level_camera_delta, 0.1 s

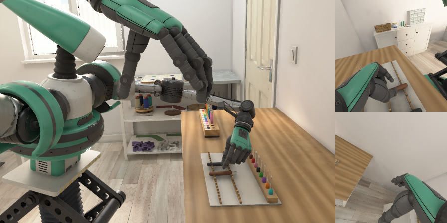R -13 88 409, 0 100 0, 97 0 -26, 96, tips 15 -12 123, 21 106 124, 4 106 125, -13 107 122, -28 104 102. L 170 466 927, -48 87 -8, 2 10 99, 8, tips 15 -31 124, 16 -63 126, 6 -44 74, -10 -40 66, -21 -38 59. Base. Camera 522, -1 28 96, 100 5 0

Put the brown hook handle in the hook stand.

R500500500 L500507501500500499501t500500500i500501500m500500500l500500500 B500500500
